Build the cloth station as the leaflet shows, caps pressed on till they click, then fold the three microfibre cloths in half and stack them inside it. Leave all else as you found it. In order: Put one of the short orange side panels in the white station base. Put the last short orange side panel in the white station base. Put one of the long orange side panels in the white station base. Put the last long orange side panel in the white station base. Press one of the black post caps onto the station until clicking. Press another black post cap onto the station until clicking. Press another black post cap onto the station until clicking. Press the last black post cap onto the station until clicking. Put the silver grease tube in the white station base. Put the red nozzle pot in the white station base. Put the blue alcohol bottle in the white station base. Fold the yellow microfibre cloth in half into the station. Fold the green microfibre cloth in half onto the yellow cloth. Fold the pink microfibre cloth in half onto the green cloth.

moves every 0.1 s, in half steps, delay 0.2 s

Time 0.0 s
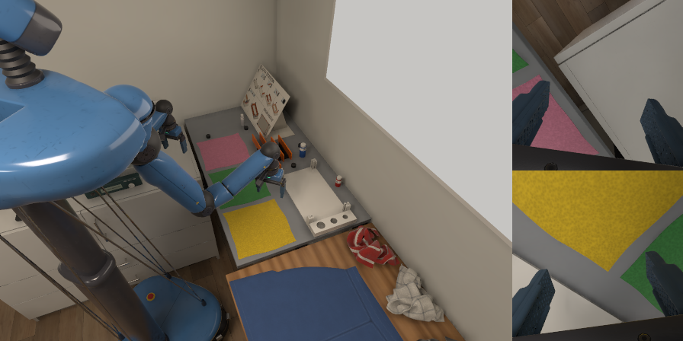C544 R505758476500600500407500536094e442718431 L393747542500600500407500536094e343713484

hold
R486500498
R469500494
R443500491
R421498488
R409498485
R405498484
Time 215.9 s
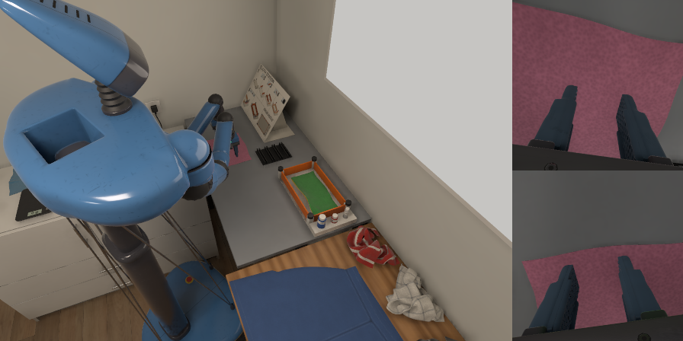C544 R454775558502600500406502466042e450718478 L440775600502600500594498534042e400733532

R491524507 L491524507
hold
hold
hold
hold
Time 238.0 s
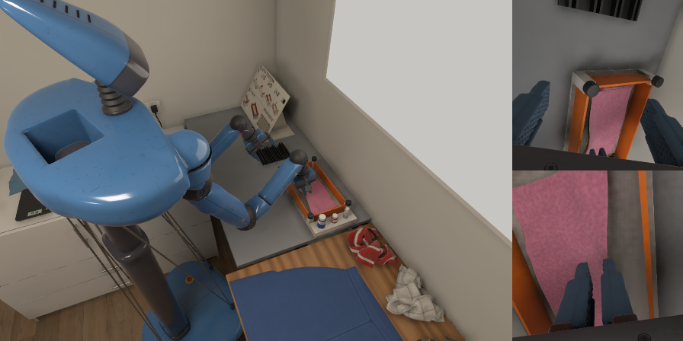C544 R547774489521597507408522467013e478743434 L501747533550585517580447529094e410743498

R500504498 L496500501
hold
hold
hold
hold
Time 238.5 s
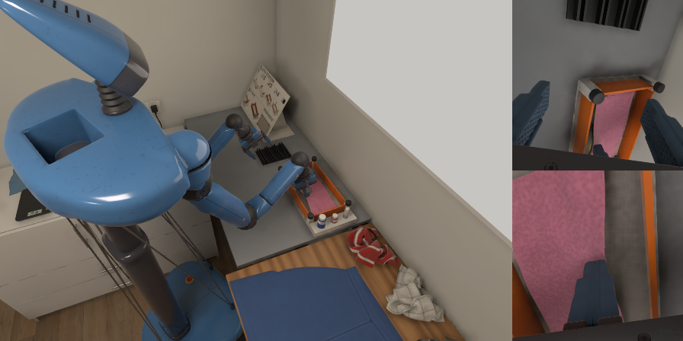C544 R547777489519598507408521467000e479743434 L498747534549585518580447529094e409743498

R500508500
R500518500
R500520500
R500516500
R498512500
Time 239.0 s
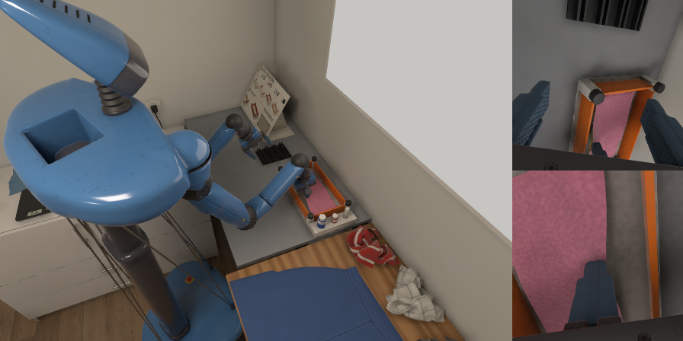C544 R547780489519598507408521467000e478744434 L498747534549585518580448529094e409743498

R498510500
R500508500
R500506500
hold
R500500500
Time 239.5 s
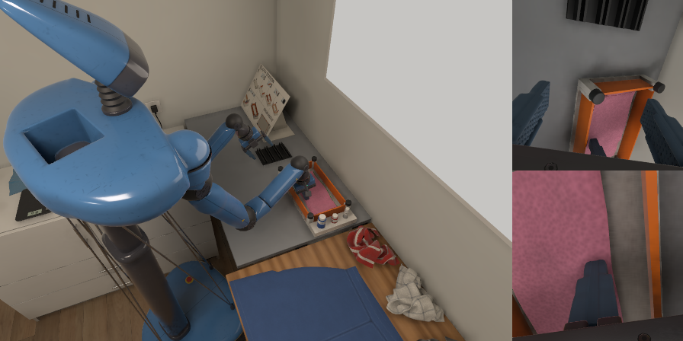C544 R547783489520598507408521467000e477744433 L498747534549585518580448529094e409743498

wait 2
R498488500
R498474500500500498500
R496460498
R495452493502500496500
R497448490503500492500
